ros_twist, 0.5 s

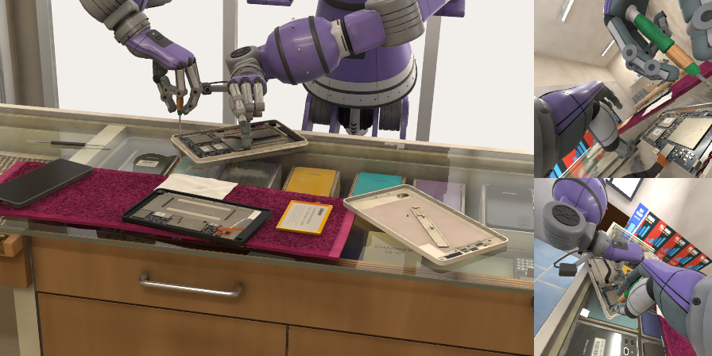R 593 -242 65, -1 12 -99, 18 98 12, 14, tips 15 32 125, 24 61 125, 7 61 126, -10 40 66. L 645 -115 44, 72 25 -64, -65 -9 -76, 45, tips 13 -7 121, 15 -90 124, 7 -44 74, -10 -40 66. Camera 1964 187 538, -90 -18 -39, -20 98 2

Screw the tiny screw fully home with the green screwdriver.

right_twist: {linear: {x: 0.001, y: 0.001, z: 0.000}, angular: {x: 0.00, y: 0.00, z: 0.00}}
right_gripper: {position: 0.000}
right_thumb: {thumb_x: 0.000, thumb_y: 0.015, thumb_z: 0.000}
right_index: {index_x: 0.000, index_y: -0.017, index_z: 0.002}
right_middle: {middle_x: 0.000, middle_y: -0.016, middle_z: 0.000}
right_ring: {ring_x: 0.000, ring_y: 0.000, ring_z: 0.000}
left_twist: {linear: {x: 0.000, y: 0.001, z: 0.000}, angular: {x: 0.00, y: 0.00, z: 0.00}}
left_gripper: {position: 0.047}
left_thumb: {thumb_x: 0.004, thumb_y: 0.006, thumb_z: 0.005}
left_index: {index_x: 0.000, index_y: 0.000, index_z: 0.000}
left_middle: {middle_x: 0.000, middle_y: 0.000, middle_z: 0.000}
left_ring: {ring_x: 0.000, ring_y: 0.000, ring_z: 0.000}
